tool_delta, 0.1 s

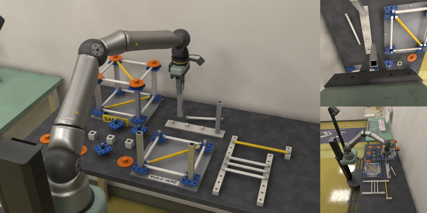R 68 810 1403, 1 100 1, -36 1 -93, 20. Base. Camera 1032, -1 54 84, 100 2 0

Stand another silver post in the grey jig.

R476544488499500500480
